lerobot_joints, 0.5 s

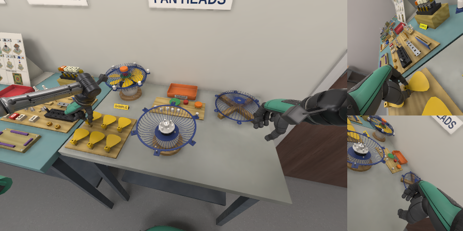R joints 68 72 -64 131 64 -65 36, 427 -174 172, 0 0 -100, 90 43 0, 30, tips 15 24 125, 21 69 126, 4 70 126, -12 70 122, -27 72 109. L joints 67 71 -79 95 48 -95 116, 444 491 48, -6 0 -100, 1 -100 0, 1, tips 15 -36 124, 16 -59 126, 6 -44 67, -9 -40 59, -21 -40 53. Torso joints 305. Base. Head 13 42. Camera 110 19 512, 68 17 -72, 22 -97 -1
{"right_j1.pos": 67.9, "right_j2.pos": 72.1, "right_j3.pos": -64.4, "right_j4.pos": 131.4, "right_j5.pos": 64.1, "right_j6.pos": -64.8, "right_j7.pos": 35.7, "right_grip.pos": 31, "right_thumb_x.pos": 14.7, "right_thumb_y.pos": 24.1, "right_thumb_z.pos": 124.8, "right_index_x.pos": 21.1, "right_index_y.pos": 69.0, "right_index_z.pos": 125.6, "right_middle_x.pos": 3.8, "right_middle_y.pos": 69.5, "right_middle_z.pos": 125.7, "right_ring_x.pos": -12.3, "right_ring_y.pos": 69.6, "right_ring_z.pos": 121.7, "right_little_x.pos": -27.2, "right_little_y.pos": 71.7, "right_little_z.pos": 109.3, "left_j1.pos": 66.8, "left_j2.pos": 71.4, "left_j3.pos": -79.0, "left_j4.pos": 95.0, "left_j5.pos": 48.1, "left_j6.pos": -95.4, "left_j7.pos": 115.7, "left_grip.pos": 1, "left_thumb_x.pos": 15.1, "left_thumb_y.pos": -35.7, "left_thumb_z.pos": 123.8, "left_index_x.pos": 16.1, "left_index_y.pos": -59.0, "left_index_z.pos": 125.5, "left_middle_x.pos": 6.4, "left_middle_y.pos": -44.4, "left_middle_z.pos": 66.8, "left_ring_x.pos": -9.4, "left_ring_y.pos": -40.1, "left_ring_z.pos": 58.8, "left_little_x.pos": -21.1, "left_little_y.pos": -40.0, "left_little_z.pos": 53.0, "t1.pos": 305.3, "forward.pos": 0.0, "left.pos": 0.0, "turn_left.pos": 0.0, "pan.pos": 13.0, "tilt.pos": 42.1}

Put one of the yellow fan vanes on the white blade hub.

{"right_j1.pos": 67.9, "right_j2.pos": 72.1, "right_j3.pos": -64.4, "right_j4.pos": 131.4, "right_j5.pos": 64.2, "right_j6.pos": -64.7, "right_j7.pos": 35.7, "right_grip.pos": 31, "right_thumb_x.pos": 14.6, "right_thumb_y.pos": 24.1, "right_thumb_z.pos": 124.8, "right_index_x.pos": 21.1, "right_index_y.pos": 69.0, "right_index_z.pos": 125.6, "right_middle_x.pos": 3.8, "right_middle_y.pos": 70.2, "right_middle_z.pos": 124.9, "right_ring_x.pos": -12.3, "right_ring_y.pos": 69.9, "right_ring_z.pos": 121.2, "right_little_x.pos": -27.1, "right_little_y.pos": 71.8, "right_little_z.pos": 109.3, "left_j1.pos": 70.9, "left_j2.pos": 74.4, "left_j3.pos": -74.9, "left_j4.pos": 110.5, "left_j5.pos": 48.1, "left_j6.pos": -101.6, "left_j7.pos": 108.7, "left_grip.pos": 0, "left_thumb_x.pos": 16.8, "left_thumb_y.pos": -52.4, "left_thumb_z.pos": 118.1, "left_index_x.pos": 18.8, "left_index_y.pos": -42.1, "left_index_z.pos": 118.8, "left_middle_x.pos": 6.4, "left_middle_y.pos": -44.4, "left_middle_z.pos": 62.7, "left_ring_x.pos": -9.8, "left_ring_y.pos": -41.6, "left_ring_z.pos": 56.7, "left_little_x.pos": -21.4, "left_little_y.pos": -41.7, "left_little_z.pos": 50.9, "t1.pos": 305.3, "forward.pos": 0.0, "left.pos": 0.0, "turn_left.pos": 0.0, "pan.pos": 12.9, "tilt.pos": 42.1}
